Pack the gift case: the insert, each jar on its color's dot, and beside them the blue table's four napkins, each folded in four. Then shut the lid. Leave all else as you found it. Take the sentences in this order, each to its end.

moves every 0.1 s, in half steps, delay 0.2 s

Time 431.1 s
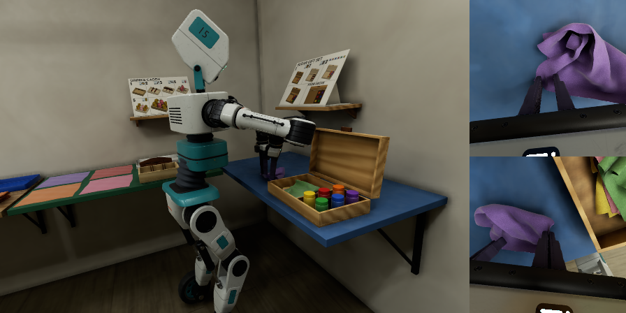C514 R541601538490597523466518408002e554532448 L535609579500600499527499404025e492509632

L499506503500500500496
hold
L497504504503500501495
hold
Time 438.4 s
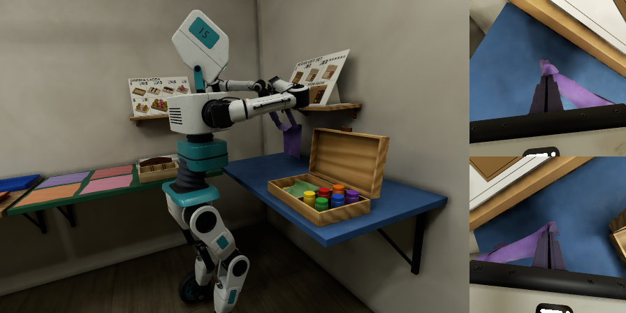C514 R582546585542589518482528406002e565504501 L566547624542590515581471448002e470481646

hold
hold
hold
hold
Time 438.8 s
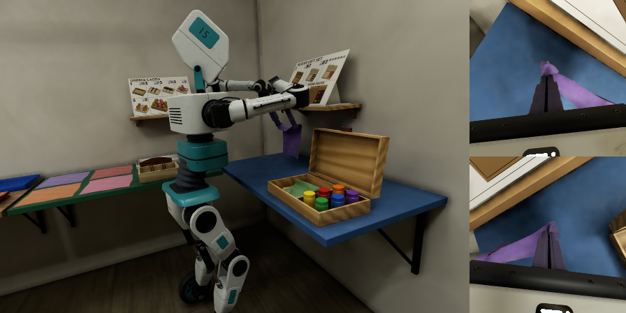C514 R582546585542589518482528406002e565504501 L566547624542590515581471448002e470481646

hold
hold
hold
hold
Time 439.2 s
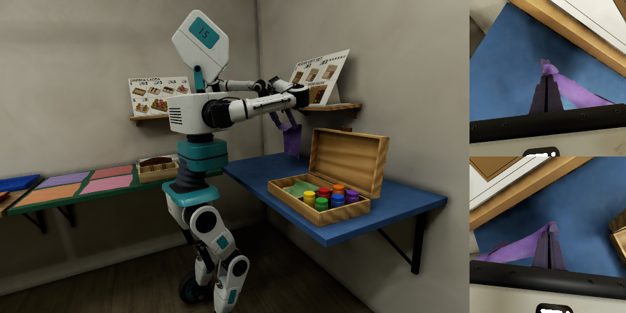C514 R582546585542589518482528406002e565504501 L566547624542590515581471448002e470481646

hold
hold
hold
R504502491 L499500510505500502500
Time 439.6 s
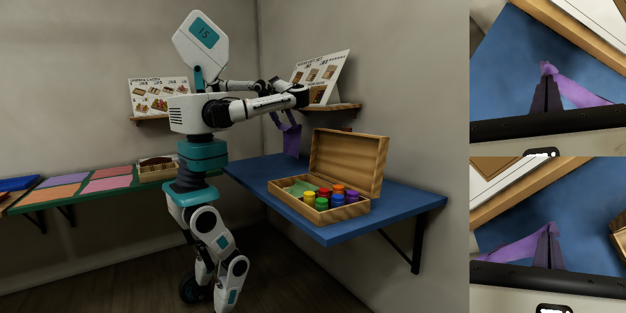C514 R582546585542589518482528406002e565504501 L566547624542590515581471448002e470481646

R503502494 L499500507508504502500e503490494
R503500496 L500498504508506502500
R501502497 L501498502505506502500
R501502497
R503502496 L499502503503500501500
